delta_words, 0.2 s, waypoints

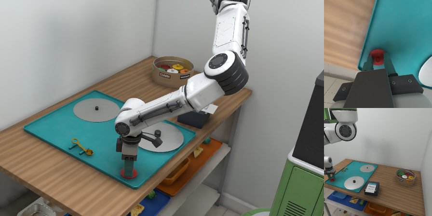R -28 866 1061, 0 100 0, 1 0 100, 32. Base. Camera 893, 5 50 86, 100 -10 0

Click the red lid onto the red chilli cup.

R near 1 tipaway 0 close 25 B500500500
